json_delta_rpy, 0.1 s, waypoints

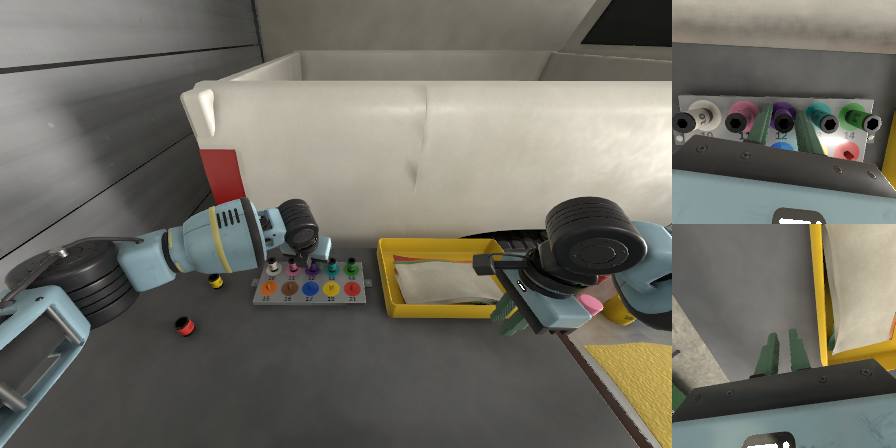R 393 -296 128, -1 0 -100, 100 0 -1, 15. L 605 63 36, 31 -6 -95, -20 -98 0, 32. Base. Head 0 40. Camera 201 0 515, 77 0 -64, 0 -100 0

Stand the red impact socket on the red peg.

{"right": {"position": {"x": 0.2, "y": 0.9, "z": -0.1}}, "left": {"position": {"x": 0.1, "y": -0.1, "z": 27.6}, "rotation": {"roll": -0.2, "pitch": -0.2, "yaw": 0.0}}, "base": {"forward": -0.2, "left": 0.0, "turn_left": 0.0}, "head": {"pan": -0.1, "tilt": 0.0}}
